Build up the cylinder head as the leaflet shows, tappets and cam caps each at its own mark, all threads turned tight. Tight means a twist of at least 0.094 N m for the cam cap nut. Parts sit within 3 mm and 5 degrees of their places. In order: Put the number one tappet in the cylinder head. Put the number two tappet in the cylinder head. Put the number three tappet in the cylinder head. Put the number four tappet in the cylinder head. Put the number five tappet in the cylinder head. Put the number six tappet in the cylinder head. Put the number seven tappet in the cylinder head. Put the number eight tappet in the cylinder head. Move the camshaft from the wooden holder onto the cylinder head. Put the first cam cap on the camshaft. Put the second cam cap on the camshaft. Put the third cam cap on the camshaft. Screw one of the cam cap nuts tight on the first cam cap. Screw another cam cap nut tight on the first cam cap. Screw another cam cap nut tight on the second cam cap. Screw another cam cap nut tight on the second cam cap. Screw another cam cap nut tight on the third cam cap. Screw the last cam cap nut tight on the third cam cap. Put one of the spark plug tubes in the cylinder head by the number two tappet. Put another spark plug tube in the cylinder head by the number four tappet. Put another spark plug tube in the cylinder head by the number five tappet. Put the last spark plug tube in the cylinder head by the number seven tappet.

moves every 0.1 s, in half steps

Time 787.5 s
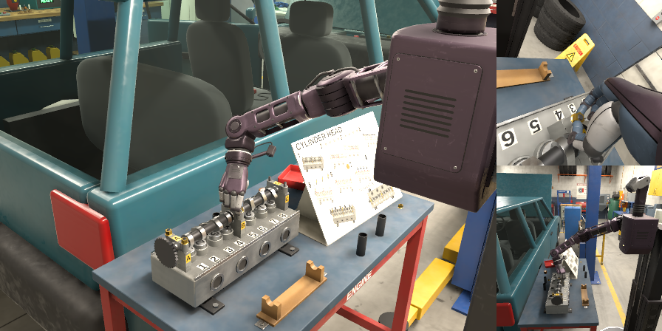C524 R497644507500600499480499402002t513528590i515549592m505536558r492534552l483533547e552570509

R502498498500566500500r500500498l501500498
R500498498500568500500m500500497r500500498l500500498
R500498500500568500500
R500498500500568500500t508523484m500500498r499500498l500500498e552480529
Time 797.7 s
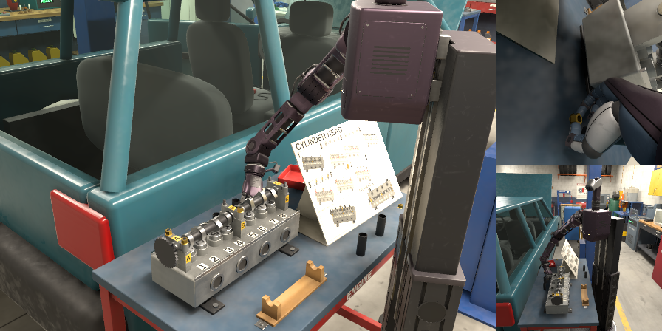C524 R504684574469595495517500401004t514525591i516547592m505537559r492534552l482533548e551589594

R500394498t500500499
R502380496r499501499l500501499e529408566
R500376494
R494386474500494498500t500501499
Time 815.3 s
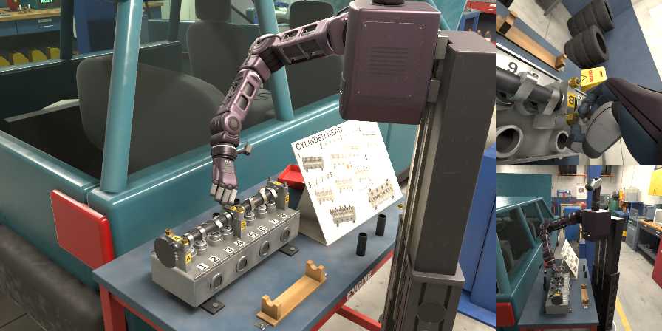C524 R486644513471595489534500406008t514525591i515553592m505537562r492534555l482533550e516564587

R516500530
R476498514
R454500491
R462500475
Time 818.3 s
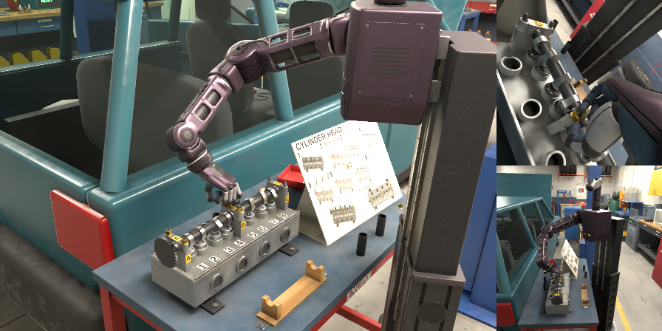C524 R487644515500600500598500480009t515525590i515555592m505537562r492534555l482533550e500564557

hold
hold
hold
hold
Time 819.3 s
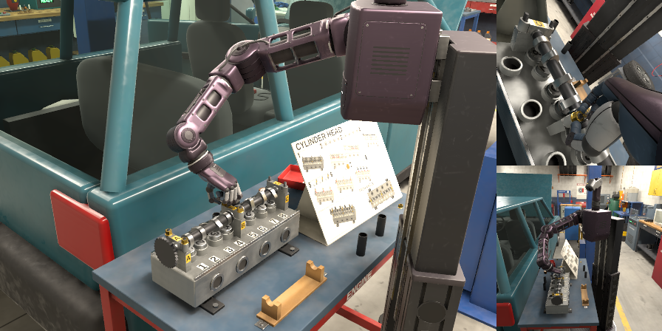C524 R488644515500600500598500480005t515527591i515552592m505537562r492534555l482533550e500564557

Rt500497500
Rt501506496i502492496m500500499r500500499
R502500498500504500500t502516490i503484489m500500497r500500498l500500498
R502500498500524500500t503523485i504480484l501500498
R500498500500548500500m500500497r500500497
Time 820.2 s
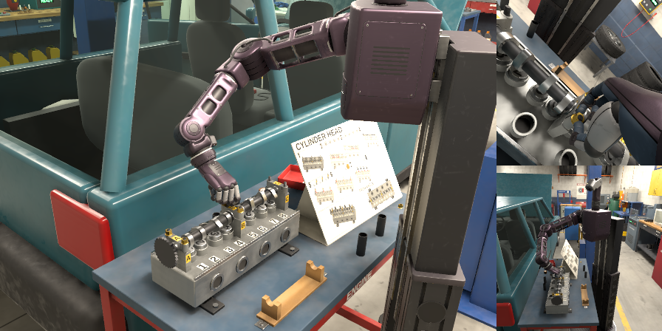C524 R488644515500600500579500439002t511529590i516549592m505537556r492534551l482533546e504564568

R500500498500568500500t507522484i504479483m500500498r500500498l500500498e523492550
R500500498500564500500t508522484m500500498r500500498
R500500498500542502500
hold
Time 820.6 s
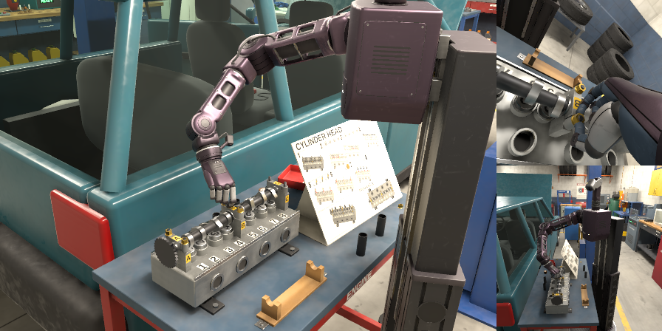C524 R488644515500600500549500413002t509529590i516549592m505537554r492533549l482533544e508563576

R500500496500504500500t510523484m500501499r500501499l500501499
hold
hold
Rt506513493i502488493
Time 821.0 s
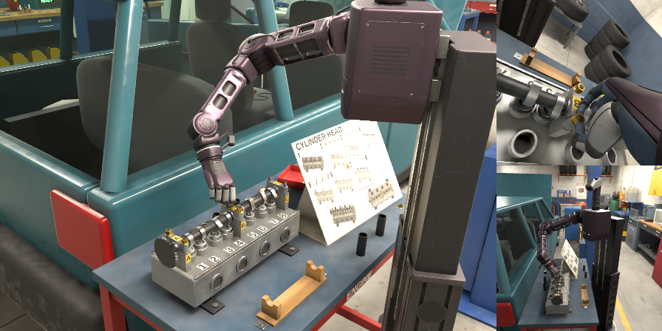C524 R488644515500600500548500412003t509529590i516549592m505538553r492534548l482534543e508563576

R498500498t500499500i500499500m500499500r500499500l500499501
Rt500498500i500502500
Rt499496500i501505500
Rt499495500i500505500
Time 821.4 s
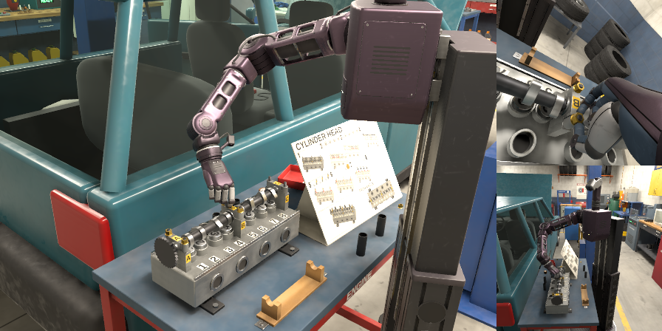C524 R488644515500600500548500412005t509526590i515551592m505537553r492533548l482533544e508563576

Rt500496500
Rt502499500m500500504r500500502l500500502
Rt503500500m500500505r500501504l501500503
Rm500500505l500500502
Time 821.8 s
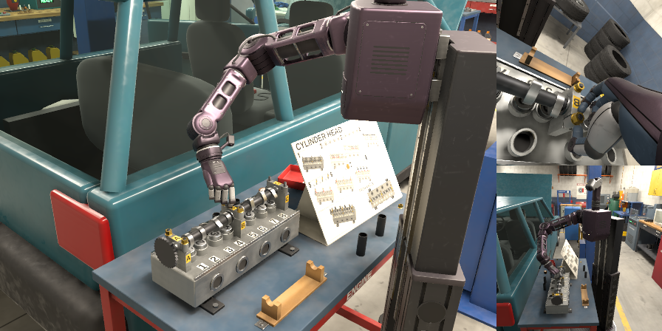C524 R488644515500600500548500412010t511523590i515554592m505537556r492533550l482533546e508563576

Rr500500502l500500501
R502498498500484500500l500500501
R502498496500454500500
R502500496500428500500t501500500m500500501r500500501e473506446
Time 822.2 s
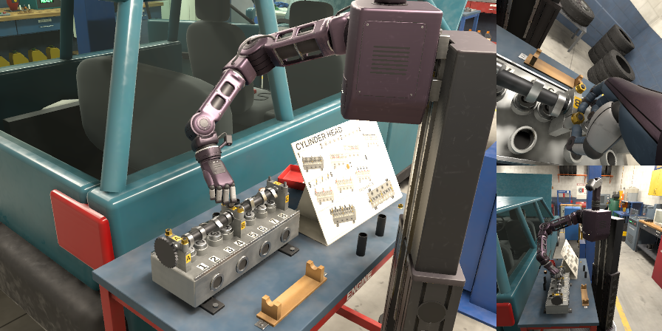C524 R488644515500600500553500415010t512523590i515555592m505537559r492534552l482533547e507564574

R502500494500416502500t502501500m500500502r500500502l500500501
R502498496502434500500i499500499m500500503l500500501
R502498496502462500500l500500501
Rr499500502l500500502
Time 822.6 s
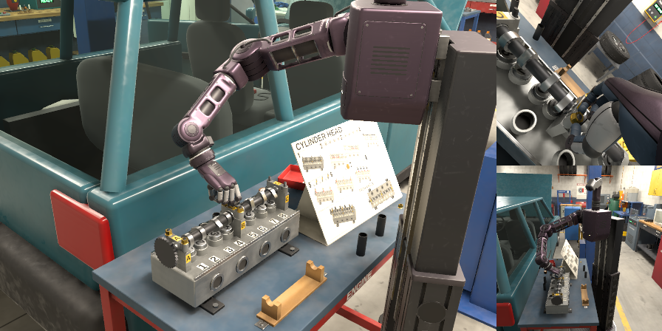C524 R488644515500600500587500450009t514524590i515554591m505537561r492534554l482533548e503564565

R502500500
Rm500500501
Rt501500500
R500500498500500500500
Rt501504500i501496500
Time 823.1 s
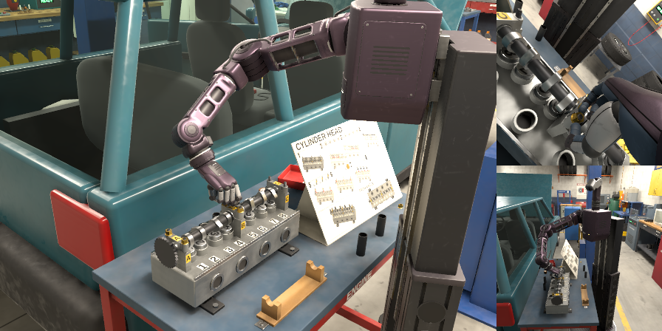C524 R488644515500600500587500450009t514524590i515555591m505537562r491534555l482533550e503564564

hold
R502500496500498502500t500504500i500496500
hold
Rt500502498i500496498
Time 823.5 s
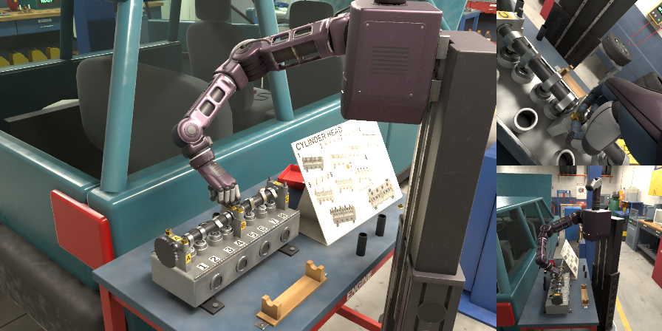C524 R488644515500600500587500451004t515527591i515551592m505537562r491534555l482533550e503564564

Rt501511493i502488493m500500498r500500498l501500498
R500498498500514500500t502519487i504481487m500500497
R500498498500538500500t503521486i505480485r500500497e510496528
R500498498500558500500t503522486i505479485m500500497l501500498
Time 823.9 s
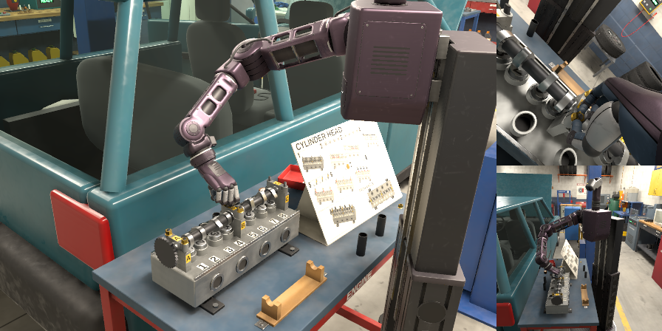C524 R488644515500600500579500439002t514528590i515550591m506537560r491533553l482533548e504564567

R500498498500564500500i505479485m500500497r500500498
R500498498500566500500t504522485r500500498l501500498e523492548
R498500498500566500500m500500497r500500498l500500498
R498500498500566500500
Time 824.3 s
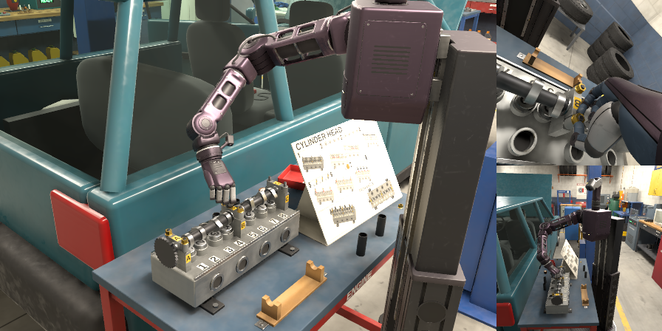C524 R488644515500600500546500411002t510529590i516550591m506537556r492533551l482533546e508563576

R498500498500566500500t508522484m500500498r500500498l500500498e517482538
R496500498500554500500m500500498r500501498
R496500498500530500500
Rt511523483m500501498r500501498l500501499
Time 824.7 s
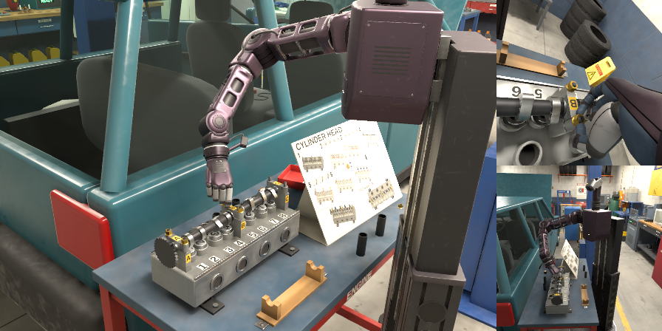C524 R488644515500600500519500402002t507528590i516549592m506537554r492534549l482533544e510560581

hold
hold
R498500498t507513493i501488493
R500500496t500499500i500499500m500499501r500500501l500499500
R504500498t499497500i499502500
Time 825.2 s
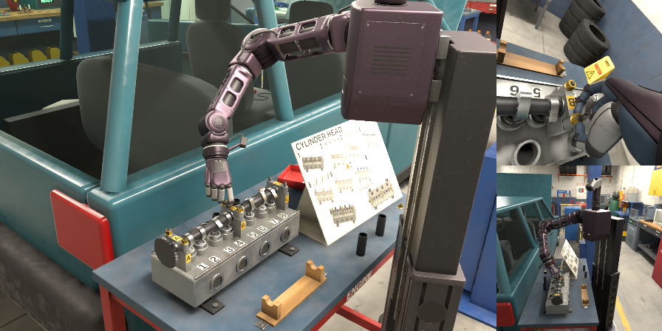C524 R487644515500600500519500402002t509529590i521548591m506537553r492534548l482534543e510560581

R506496498t498495500i496506500
R506476498t501491501i497510500m500500502r500500502l501500501
R508454496t504493501m500500505r500499503l501500503
R522432494t505496500i498505500m500500505r500499503l501500505e498440518
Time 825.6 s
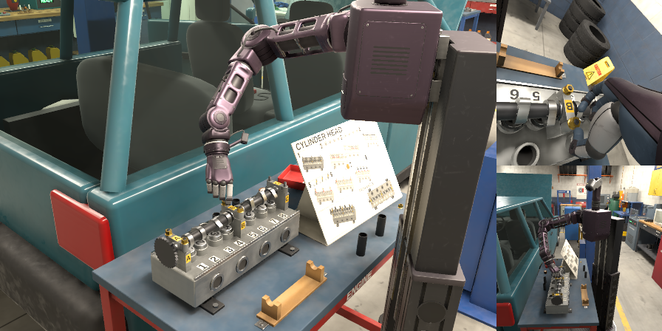C524 R488640515500600500519500402014t509520591i516557592m506537556r492534550l482533545e510557582

R540422491m500500505r500499503l500500504e498424518
R560424487t503501499i499500500m500500504l500500503e504430520
R574438483r500500502e514456524
R570454485m500500502l500500502e518478524
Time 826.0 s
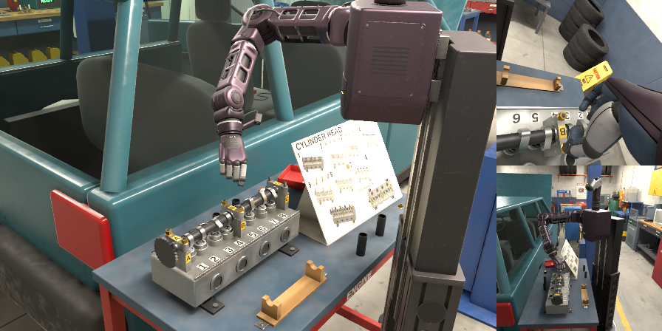C524 R498626513500600500519500402015t513520591i514558592m506536561r492533553l482533549e511544586

R554468489l500500501e516494518
R532484493r500500501e510498512
R514494494e506506506
Re502504502
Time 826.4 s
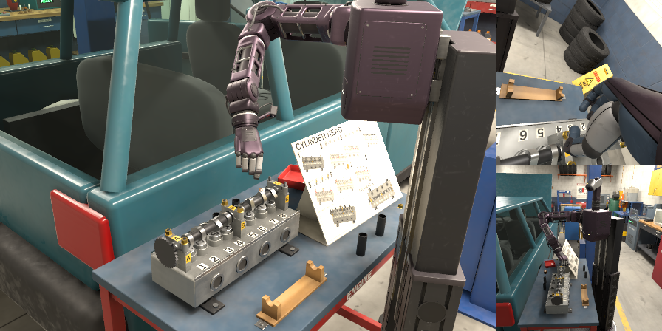C524 R506622512500600500519500402014t514521590i514558592m506536562r492533554l482533550e513543589

Rr500501501
hold
hold
B499501499
B495504493
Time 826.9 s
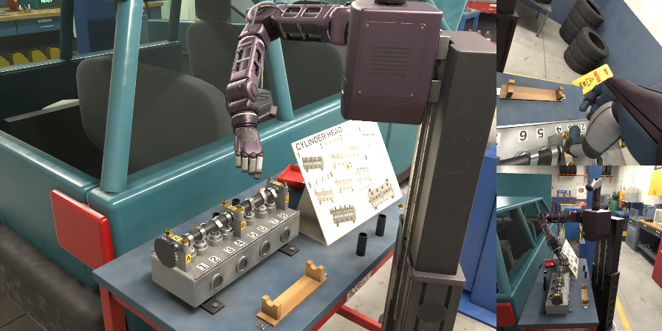C524 R505622512500600500519500402014t514521590i514558592m506536562r492534555l482533550e513544589

B486510481
B475518466
B464526452
B457532442
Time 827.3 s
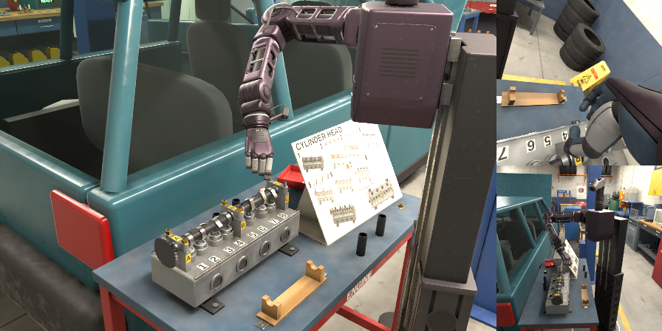C524 R514622511500600500510500401014t514521590i514558592m506536562r492534555l482533550e529543586

B452537434
B449540429
B447542426
B447541426
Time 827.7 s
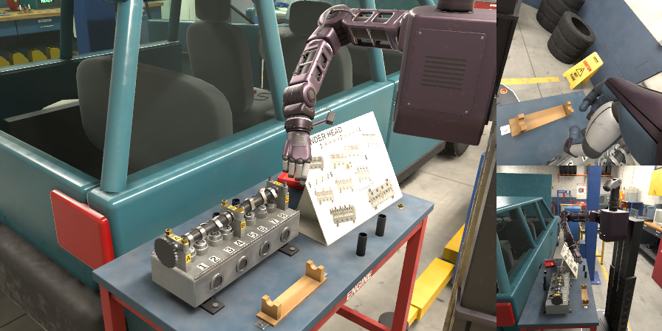C524 R536622504500600500490500400014t514521590i514558592m506536562r492534555l482533550e564544575

B450539431
B457534440
B464528449
B472521461
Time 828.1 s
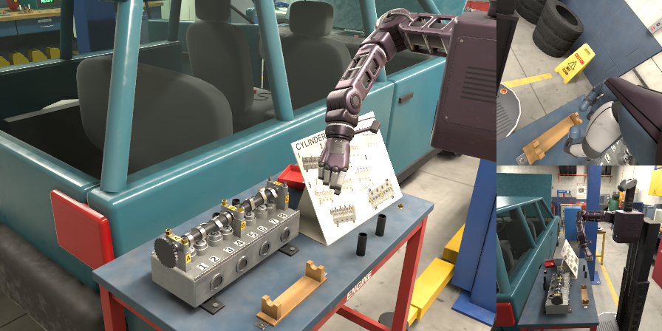C524 R554622493500600500473500404014t514521590i514558592m506536562r492534555l482533550e594544559

B481513475
B491506489
hold
hold
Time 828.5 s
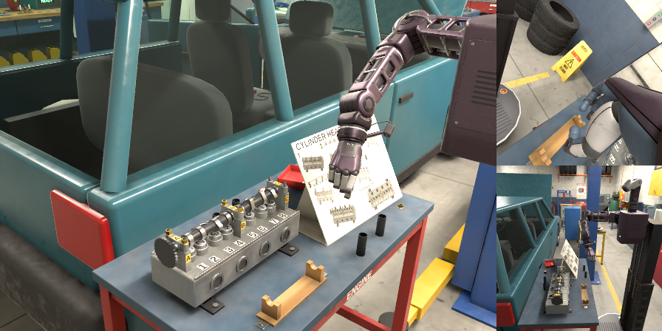C524 R558622490500600500468500405014t514521590i514558592m506536562r492534555l482533550e602544554

hold
hold
hold
R516510514500518500500e542516513
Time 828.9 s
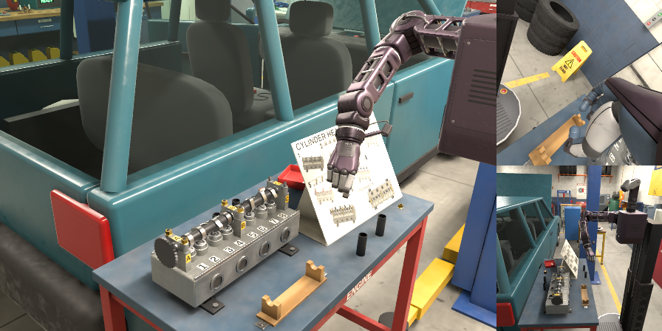C524 R557622491500600500468500405014t514521590i514558592m506536562r492534555l482533550e601544554

R531522541500538500500e580530519
R549536567500560500500
R557542577500570500500
R561546581500576500500
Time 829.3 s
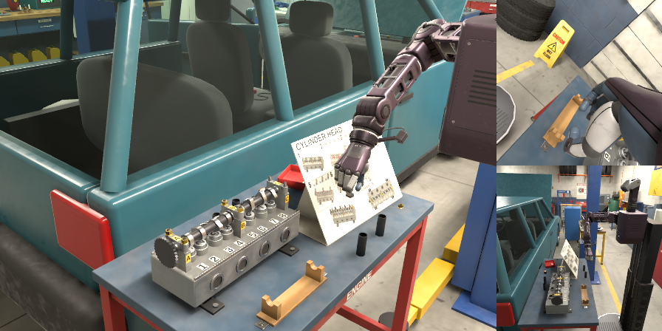C524 R565628502500600500439500421014t514521590i514558592m506536562r492534555l482533550e620550558

R561546583500578500500
R559546585502580500500
R559546585502578500500
R561546585502578500500
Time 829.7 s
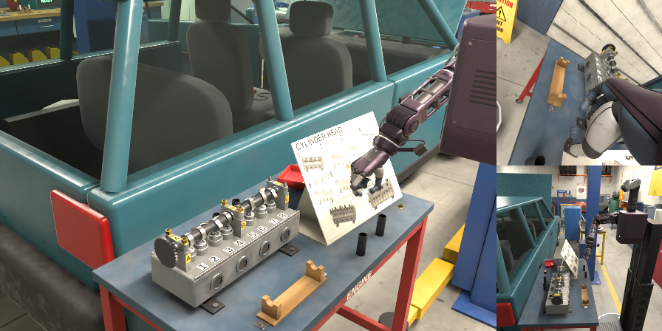C524 R576637518500600499408500461014t514521590i514558592m506536562r492534555l482533550e647558554

R561546587502578500500
R561546587502578500500
R559546585500578500500
R557546585500578500500
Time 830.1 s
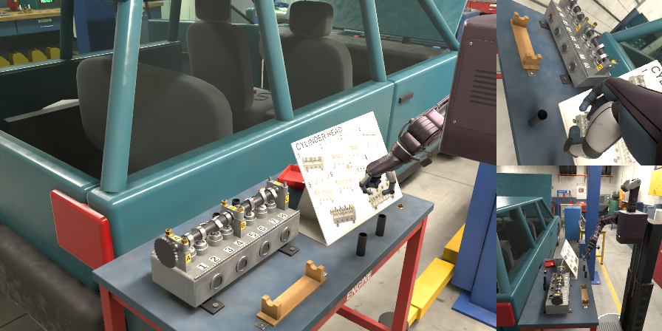C524 R588646535500600500401500511014t514521590i514558592m506536562r492534555l482533550e662561548

R557546585500578500500
R557546585502578500500
R557546583502578500500
R559546585502580500500e498518494
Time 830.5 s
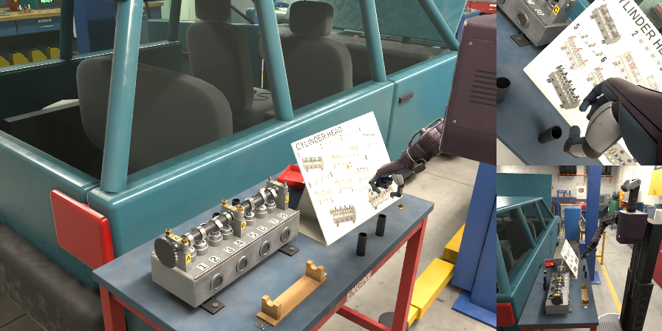C524 R599654551500600500419500558014t514521590i514558592m506536562r492534555l482533550e666563545

R559548585500580500500
R559546585500580500500
R557546585500580500500
R557546585500580500500
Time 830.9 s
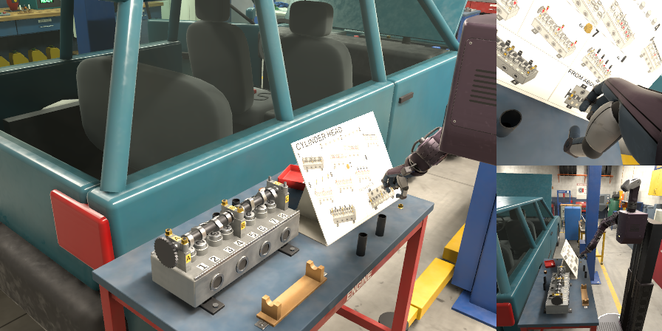C524 R609662566500600499453500588014t514521590i514558592m506536562r492534555l482533550e664568544

R557546585500580500500
R559546585500578498500
R557546581500576498500
R543548565500560500500
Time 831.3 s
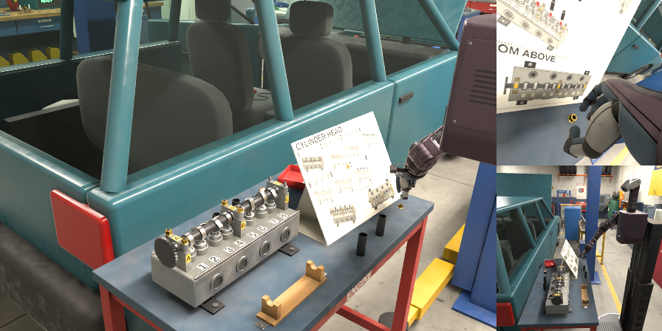C524 R621671583500600499503501600014t514521590i514558592m506536562r492534555l482533550e659576543

R527544542500542500500
R512530520502522500500
hold
R498502498
